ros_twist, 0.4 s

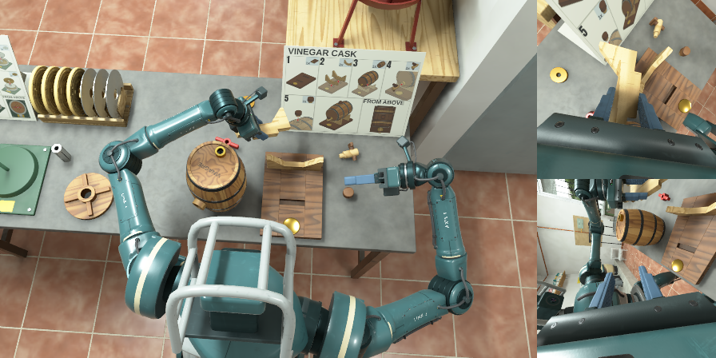R 420 -152 318, -25 90 -35, 45 -22 -87, 43. L 545 130 196, 24 -38 -89, -79 -61 5, 39. Base. Camera -23 -76 1377, 34 11 -93, 31 -95 0

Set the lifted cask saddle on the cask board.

right_twist: {linear: {x: 0.000, y: 0.000, z: 0.000}, angular: {x: 0.00, y: 0.00, z: 0.00}}
right_gripper: {position: 0.043}
left_twist: {linear: {x: -0.065, y: -0.078, z: 0.045}, angular: {x: -0.14, y: -0.23, z: -0.66}}
left_gripper: {position: 0.029}
cmd_vel: {linear: {x: 0.000, y: 0.000}, angular: {z: 0.000}}
